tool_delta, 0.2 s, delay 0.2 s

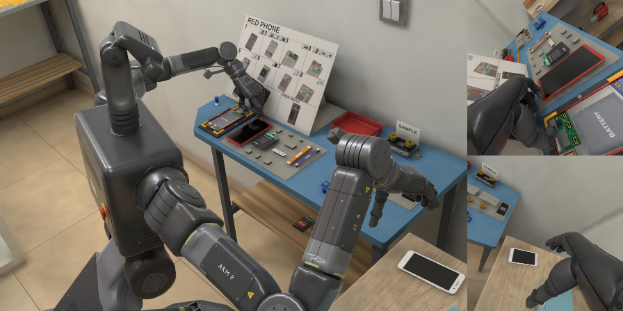R 238 746 754, 0 100 0, 89 0 46, 96, tips 15 -12 123, 21 106 124, 4 106 125, -13 107 122, -28 104 102. L -54 977 1516, 5 100 -4, -66 6 75, 37, tips 13 -11 113, 15 -84 116, 7 -43 74, -10 -40 66, -22 -39 59. Base. Camera 993, -7 60 79, 99 12 0

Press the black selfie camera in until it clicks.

R502503500500500500500 L501486491501502500483t504488494i502513491m500500500r500501500l501499499 B500500500
